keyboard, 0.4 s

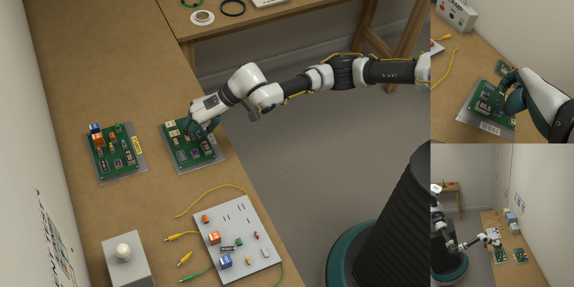R -53 1051 829, -24 97 -1, -91 -22 -34, 24, tips 15 27 124, 24 66 125, 7 67 125, -10 40 66, -21 39 59. Base. Camera 1140, -1 80 60, 100 1 0

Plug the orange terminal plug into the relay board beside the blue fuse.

> d7 r5 s88 k2 q1 j12
